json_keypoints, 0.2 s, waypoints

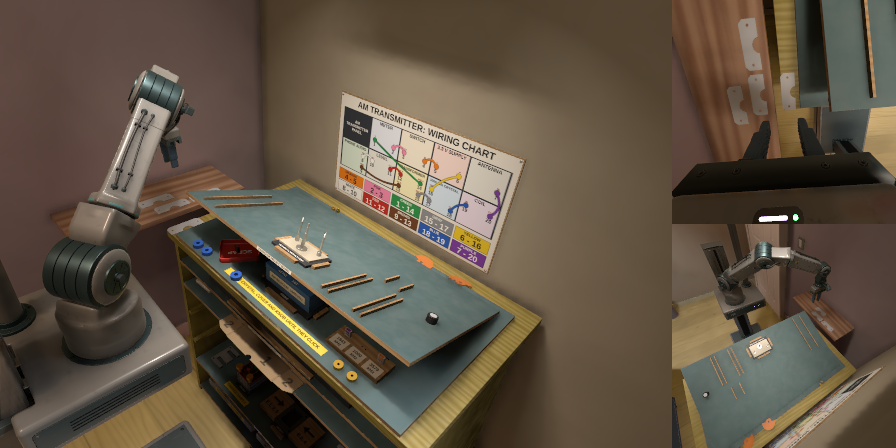R 448 507 1058, 6 0 -100, 3 -100 0, 37. Base. Camera -61 -739 1700, 59 58 -56, 73 -68 7
{"arm": {"points": [441.7, 507.2, 1177.5, 447.5, 535.3, 1057.6, 449.2, 478.4, 1057.8]}, "base": [0.0, 0.0, 0.000]}

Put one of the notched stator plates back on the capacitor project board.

{"arm": {"points": [453.3, 562.2, 1178.4, 454.7, 591.1, 1058.6, 456.4, 534.2, 1058.4]}}
